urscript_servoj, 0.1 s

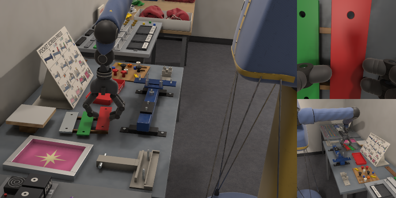R joints 93 -3 -115 87 -65 4 -6, 688 220 45, 0 0 -100, -99 -12 0, 41, tips 0 -32 159, 15 31 161, -15 31 161. Torso joints 765. Base. Camera 395 1630 801, 7 -90 -42, -99 -10 5
servoj([1.6199, -0.0604, -2.0069, 1.5153, -1.1329, 0.0672, -0.1056])
rq_move(186)
set_thumb([0.000, -0.032, 0.159])
set_index([0.015, 0.031, 0.161])
set_middle([-0.015, 0.031, 0.161])
set_torso([0.765])
set_base([0.000, 0.000, 0.0000])

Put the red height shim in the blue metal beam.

servoj([1.6652, -0.0554, -1.9923, 1.5415, -1.1461, 0.1029, -0.0871])
rq_move(210)
set_thumb([0.000, -0.016, 0.152])
set_index([0.015, 0.018, 0.156])
set_middle([-0.015, 0.018, 0.156])
set_torso([0.762])
